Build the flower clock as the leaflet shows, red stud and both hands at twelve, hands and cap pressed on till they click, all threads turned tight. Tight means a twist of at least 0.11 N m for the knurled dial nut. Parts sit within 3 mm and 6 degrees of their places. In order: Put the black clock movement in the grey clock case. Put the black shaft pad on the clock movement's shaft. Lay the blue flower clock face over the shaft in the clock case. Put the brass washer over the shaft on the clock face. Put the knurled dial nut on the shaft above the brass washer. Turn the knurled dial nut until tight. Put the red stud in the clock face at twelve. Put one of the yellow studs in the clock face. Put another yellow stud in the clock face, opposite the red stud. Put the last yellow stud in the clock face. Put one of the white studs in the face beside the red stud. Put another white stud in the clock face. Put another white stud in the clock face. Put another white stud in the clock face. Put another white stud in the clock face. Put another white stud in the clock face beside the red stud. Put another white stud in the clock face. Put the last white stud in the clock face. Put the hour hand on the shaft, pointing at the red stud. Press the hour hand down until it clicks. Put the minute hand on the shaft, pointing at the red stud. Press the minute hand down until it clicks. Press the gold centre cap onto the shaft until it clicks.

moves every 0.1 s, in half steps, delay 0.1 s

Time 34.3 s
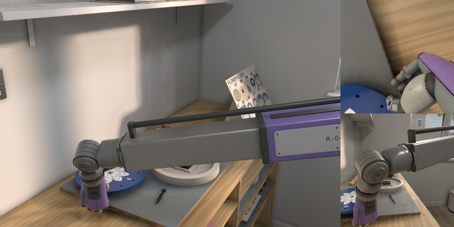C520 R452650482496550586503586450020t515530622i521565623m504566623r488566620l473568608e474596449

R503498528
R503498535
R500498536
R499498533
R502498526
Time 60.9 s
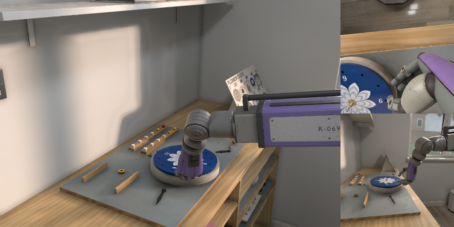C520 R516630500479544587510590457018t514531622i521564623m504565623r488564619l472567608e544581459

R502464501
R502482501
R502492501
hold
hold
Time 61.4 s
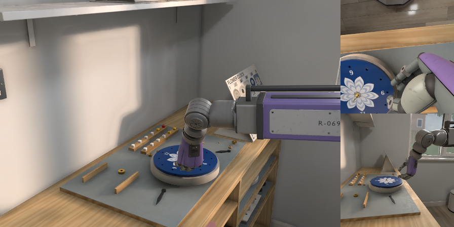C520 R516624500479544587510590458018t514531622i522564623m504565623r488565619l472567608e544574459

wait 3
Rt500496501i499506501m500497499r500499500
Rt500484503i498519501m500490494r501491496l501496500
Rt500470502i496531498m501480480r502477483l505482493
Rt500465499i495531495m502477471r503472469l509470479
Rt501474497i496521495m502484475r503478466l508474469
Rr502490477l505484473
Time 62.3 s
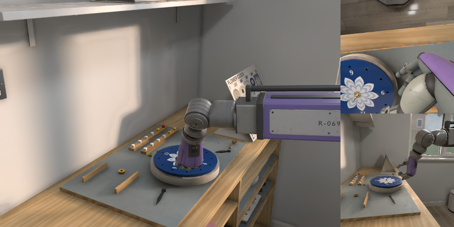C520 R516624500479544587510590458050t514504625i518593622m505545605r489542603l477548601e544574459

Rm500497493r500498491l502495482
Rt500498500m500498495r500499496l502499493
R502498504t500502500i500498500l502500496
R509498516t500506500i500495501
R519498532498502499500t500510500i500493502
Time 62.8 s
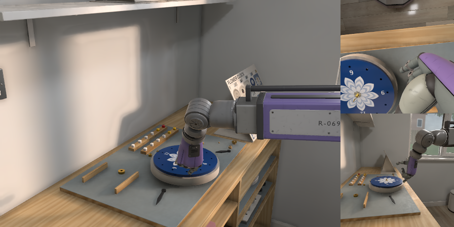C520 R516624501479544587510590458064t515491622i516603619m506536588r491532580l482533572e544574459

R532500553494508498500t500511500i500491503
R542500571489514498500t500510497i500491500
R551500589484524499500t500511489i500489493
R557500603478532497500t500510487i500489487
R559502609472540498500t501509488i501490485
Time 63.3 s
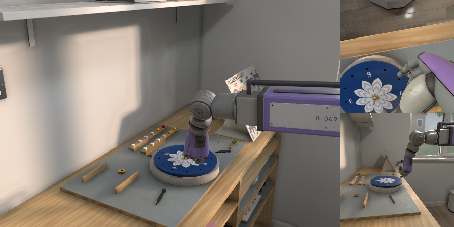C520 R525624515488550586507587450040t515507618i516589620m506536587r491532579l482533571e548573474

R558502611470546502500t501509492i501490490
R558504611466550504500t501509495i501490496
R560506612465552506500t501510497i501490499
R560508612465556510500t500504499i500495500
R560510612466558516500t500504499i500495499
